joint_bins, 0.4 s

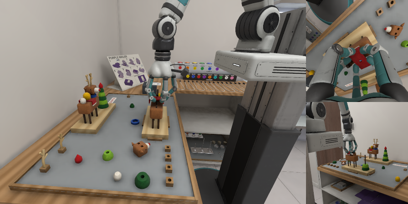R joints -19 24 129 0 27 19, 437 128 1041, 0 0 -100, 100 0 0, 43, tips 0 -20 145, 22 -6 146, 22 26 145, -23 27 145, -22 -7 146. Torso joints 860. Base. Camera 444 677 1249, 4 -92 -39, -100 -6 3

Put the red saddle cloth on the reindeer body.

128 132 128 128 124 128 46 128 128 128 128 128 128 128 128 128 128 128 128 128 128 128 128 128 128 128
